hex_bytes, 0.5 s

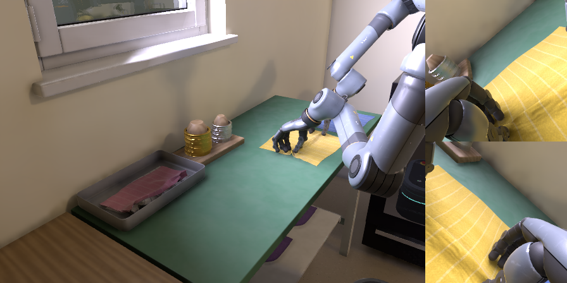R 381 546 1222, 2 100 -1, -83 2 56, 30, tips 18 21 125, 25 67 125, 6 67 125, -16 87 121. L 259 547 1073, -1 100 1, 77 1 -63, 11, tips 22 -38 123, 25 -65 124, 6 -66 124, -16 -87 121. Base. Camera 1344, -1 43 90, 100 3 0

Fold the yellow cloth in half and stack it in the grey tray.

7FE8007D57FA807806B227C47567F180684980080084E7FC80D7638008048007CD800800800B2E7B28C47F98077D47FB8007DC7FE8088AD800800800800
